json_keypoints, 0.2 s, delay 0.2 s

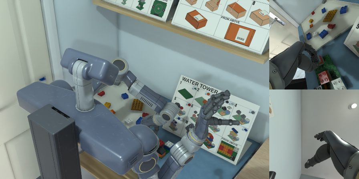R 293 -416 530, 53 -74 41, -13 41 90, 96, tips 15 -12 123, 21 106 124, 4 106 125, -13 107 122, -28 104 102. L 437 13 64, 1 0 -100, -1 -100 0, 25, tips 15 -26 124, 23 -66 126, 7 -67 125, -11 -43 56, -22 -42 51. Base. Camera -584 -744 1229, 62 53 -58, 65 -76 1
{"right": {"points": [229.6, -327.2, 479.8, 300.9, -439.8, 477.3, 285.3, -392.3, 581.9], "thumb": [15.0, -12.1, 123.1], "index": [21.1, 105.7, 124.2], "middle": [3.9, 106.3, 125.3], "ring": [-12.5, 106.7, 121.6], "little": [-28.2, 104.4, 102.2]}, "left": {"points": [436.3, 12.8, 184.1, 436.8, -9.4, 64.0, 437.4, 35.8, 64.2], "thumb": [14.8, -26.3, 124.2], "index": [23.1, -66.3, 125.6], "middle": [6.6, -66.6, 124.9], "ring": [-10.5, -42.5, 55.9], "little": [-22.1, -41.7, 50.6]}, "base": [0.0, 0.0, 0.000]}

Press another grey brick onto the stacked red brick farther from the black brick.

{"right": {"points": [230.1, -327.1, 479.6, 301.4, -439.7, 477.2, 285.8, -392.1, 581.8], "thumb": [14.9, -12.0, 123.1], "index": [21.1, 105.6, 124.3], "ring": [-12.6, 106.7, 121.6]}, "left": {"points": [436.0, 11.7, 173.4, 436.0, -3.1, 53.4, 436.4, 27.2, 53.5], "thumb": [19.1, -62.8, 108.2], "index": [20.7, -45.6, 118.5], "middle": [5.5, -48.8, 117.2], "ring": [-10.3, -42.4, 56.1], "little": [-21.6, -41.7, 50.9]}, "base": [0.0, -0.1, 0.000]}
